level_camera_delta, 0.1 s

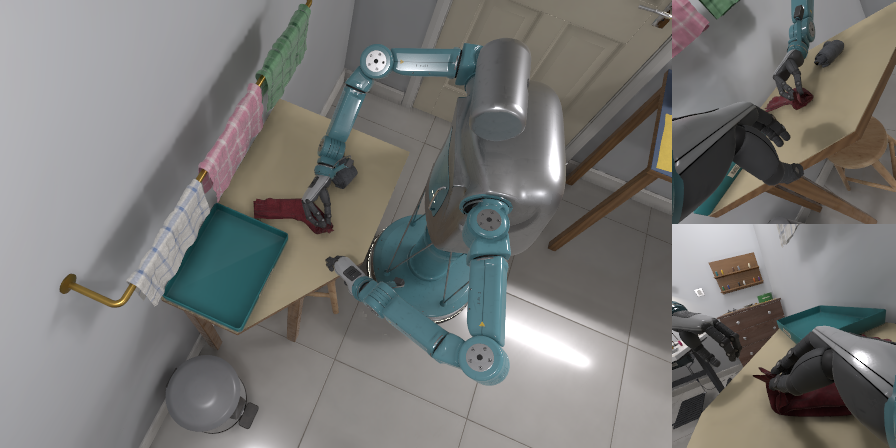R 94 1369 601, 36 50 -79, -87 -12 -47, 2, tips 15 35 126, 22 50 126, 4 52 126. L 144 1362 441, -13 98 16, 64 21 -74, 41, tips 15 -19 124, 21 -75 125, 4 -75 126. Base. Camera 2213, 9 91 40, 100 -10 0

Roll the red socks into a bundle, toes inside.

R494507507490501492498t501518494i497490496m500494497 L500500500500500500501t500500500i500499500 B500500500
